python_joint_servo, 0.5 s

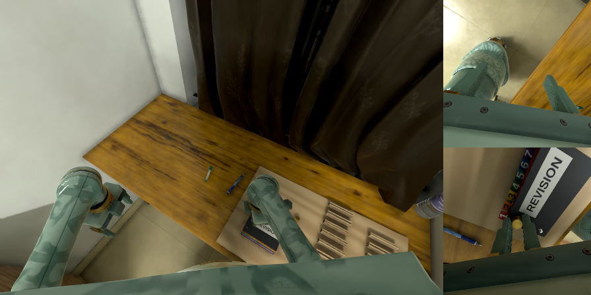R joints -2 -1 -17 90 31 -106 139, 312 -140 830, 0 0 -100, -100 -3 0, 17. L joints -3 21 -7 112 68 -131 -46, 313 289 931, 0 1 -100, 95 -31 -1, 91. Torso joints 511. Base. Camera 96 -6 1541, 60 -5 -80, -9 -100 0
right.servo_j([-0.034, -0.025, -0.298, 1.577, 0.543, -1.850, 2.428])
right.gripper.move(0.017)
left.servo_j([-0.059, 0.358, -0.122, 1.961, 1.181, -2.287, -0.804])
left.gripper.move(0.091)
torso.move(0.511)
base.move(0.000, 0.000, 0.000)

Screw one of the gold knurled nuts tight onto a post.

right.servo_j([-0.032, -0.022, -0.302, 1.572, 0.543, -1.845, 2.421])
right.gripper.move(0.032)
left.servo_j([-0.060, 0.358, -0.121, 1.962, 1.182, -2.289, -0.804])
